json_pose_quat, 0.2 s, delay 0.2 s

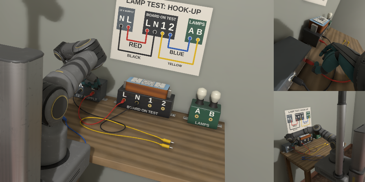R 624 91 76, 42 3 -91, -2 -100 -4, 13, tips 14 21 91, 14 58 92, 5 36 62. Base. Camera -638 -376 596, 92 19 -35, 25 -96 13
{"arm": {"position": [0.624, 0.091, 0.076], "rotation": [0.016, -0.977, 0.014, -0.213], "gripper": 0.013, "thumb": [0.014, 0.021, 0.091], "index": [0.014, 0.058, 0.092], "middle": [0.005, 0.036, 0.062]}, "base": [0.000, 0.000, 0.000]}

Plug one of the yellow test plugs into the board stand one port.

{"arm": {"position": [0.595, 0.045, 0.104], "rotation": [-0.004, -0.972, 0.102, -0.214]}}
